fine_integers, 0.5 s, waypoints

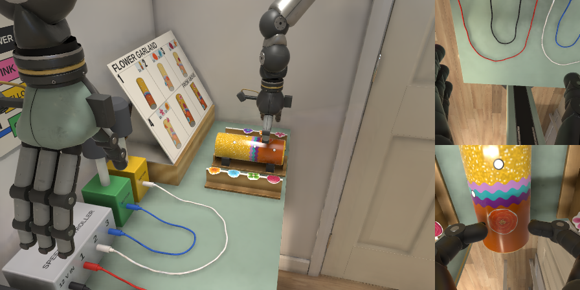R 368 -407 101, 0 1 -100, 1 -100 -1, 41, tips 0 -30 129, 23 103 129, 0 29 130, -23 103 129. L 537 158 308, 0 0 -100, 0 -100 0, 126, tips 0 76 145, 23 -74 147, 0 -74 147, -23 -74 147. Base. Camera 310 404 556, 21 -83 -52, -97 -25 0
36780,-40740,10068,-31292,-208,71,4074,0,-2980,12901,2303,10265,12919,0,2864,13042,-2303,10265,12919,53659,15840,30757,-31401,-8,35,12610,0,7575,14485,2303,-7409,14653,0,-7409,14653,-2303,-7409,14653,0,0,0

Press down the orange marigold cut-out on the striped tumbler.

36860,-43292,10255,-33658,-206,-45,4059,0,-2985,12903,2303,10296,12915,0,2893,13033,-2303,10296,12915,53677,15948,30729,-31411,-13,14,12610,0,7576,14485,2303,-7410,14652,0,-7410,14652,-2303,-7410,14652,-11,-30,-2
